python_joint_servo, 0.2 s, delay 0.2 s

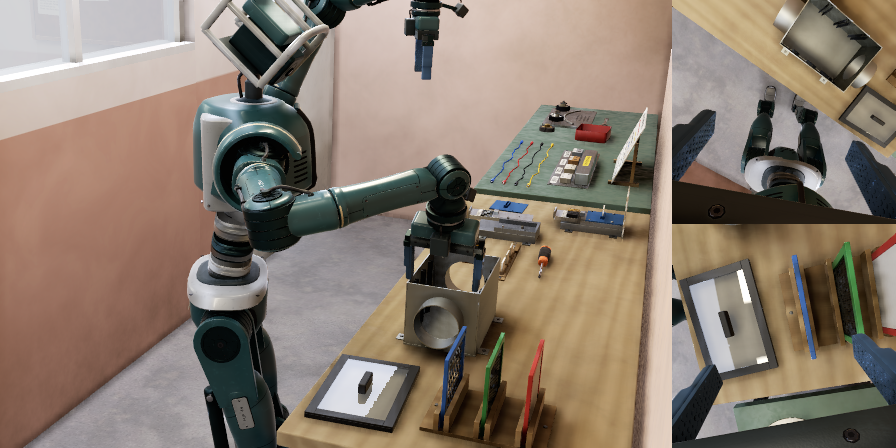R joints 80 87 -68 102 -74 94 -51, 387 -424 292, 6 26 -96, 93 -37 -4, 110. L joints 156 13 -126 70 -28 104 -138, 405 99 585, 0 0 -100, 0 -100 0, 110. Torso joints 496. Base. Camera 125 -1867 870, 5 95 -31, 100 -4 3
right.servo_j([1.393, 1.517, -1.188, 1.782, -1.294, 1.639, -0.892])
right.gripper.move(0.110)
left.servo_j([2.719, 0.234, -2.203, 1.216, -0.490, 1.812, -2.400])
left.gripper.move(0.110)
torso.move(0.496)
base.move(0.000, 0.000, 0.000)

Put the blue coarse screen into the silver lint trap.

right.servo_j([1.739, 1.331, -1.622, 1.782, -1.362, 1.586, -0.753])
left.servo_j([2.717, 0.238, -2.200, 1.223, -0.493, 1.809, -2.396])
torso.move(0.497)
